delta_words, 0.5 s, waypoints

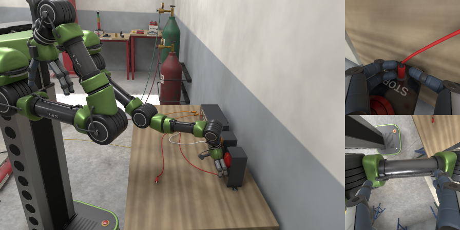R -381 305 787, 0 100 0, 95 0 -32, 126, tips 0 -75 146, 12 74 147, -12 74 147. L 266 780 954, 28 86 -42, -2 44 90, 22, tips 0 20 130, 12 -19 131, -12 -18 130. Base. Camera 1614, 2 44 90, 100 -5 0

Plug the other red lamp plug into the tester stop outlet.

R left 1 away 1 tipaway 0 L left 111 up 46 near 8 tipaway 7 cw 26 tipright 2 open 1t500501500i500499500m500498500 B500500500
